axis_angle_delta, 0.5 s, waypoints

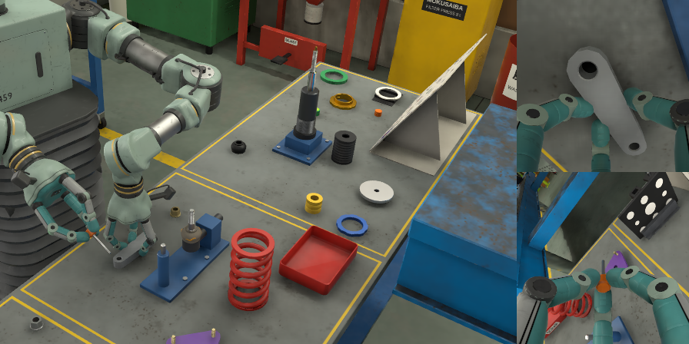R 592 -180 243, 90 8 -44, -40 -26 -88, 8, tips 0 -12 146, 11 6 146, -11 6 146. L 471 4 19, 0 0 -100, 98 18 0, 26, tips 0 30 147, 13 -10 143, -13 -10 143. Base. Camera 1343 -671 995, -51 64 -57, 75 66 7

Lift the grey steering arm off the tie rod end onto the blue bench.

right position: 0.0 0.0 0.0; gripper: 0.0; thumb: 0.0 0.9 -0.4; index: -1.9 -0.7 -1.1; middle: 2.0 -0.9 -1.3
left position: 0.1 0.0 -0.4; rotation: -0.70 -0.71 0.00 0.2; gripper: 3.1; thumb: 0.0 0.3 0.0; index: 0.3 -0.1 0.0; middle: -0.3 -0.1 0.0
base: 0.0 0.0 0.0
